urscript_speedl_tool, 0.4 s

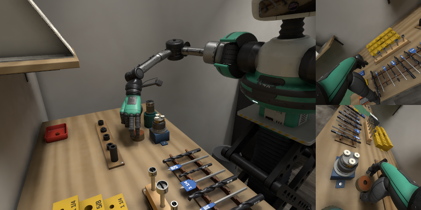R -90 350 622, 0 100 0, -5 0 -100, 62, tips 15 9 125, 24 85 125, 6 85 126, -10 41 66, -21 39 60. L 268 145 178, 0 100 0, 89 0 45, 96, tips 15 12 123, 21 -106 124, 4 -106 125, -13 -107 122, -28 -104 102. Base. Camera 1247, -1 37 93, 100 2 0

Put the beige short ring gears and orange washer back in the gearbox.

speedl(in_tool([-0.001, 0.000, 0.047, 0.00, 0.00, 0.00]), a=5) # right
rq_move(92) # right
set_thumb([0.000, 0.000, 0.000]) # right
set_index([0.000, 0.000, 0.000]) # right
set_middle([0.000, 0.000, 0.000]) # right
set_ring([0.000, 0.000, 0.000]) # right
set_little([0.000, 0.000, 0.000]) # right
speedl(in_tool([0.000, 0.000, 0.000, 0.00, 0.00, 0.00]), a=5) # left
rq_move(0) # left
set_thumb([0.000, 0.000, 0.000]) # left
set_index([0.000, 0.000, 0.000]) # left
set_middle([0.000, 0.000, 0.000]) # left
set_ring([0.000, 0.000, 0.000]) # left
set_little([0.000, 0.000, 0.000]) # left
set_base([0.000, 0.000, 0.000])
